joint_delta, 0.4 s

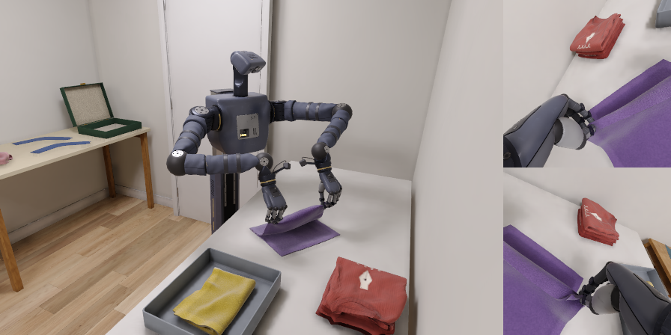R joints 69 42 -76 104 51 -80 63, 557 -159 117, -17 1 -99, 98 -4 -17, 0, tips 14 41 125, 22 49 125, 9 51 127, -12 47 122, -28 49 109. L joints 97 29 -113 98 65 -61 77, 567 90 116, -18 1 -98, -98 4 18, 0, tips 20 -44 122, 23 -60 126, 4 -53 124, -13 -51 122, -28 -53 109. Torso joints 706. Base. Camera 1394 -840 742, -77 52 -36, 56 83 2

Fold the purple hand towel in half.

R476448484373497556455500t505532483i497483492m496488493r500500500l500500500 L435454501365527547415500t499478489i497519492m501504497r500500500 B500500500
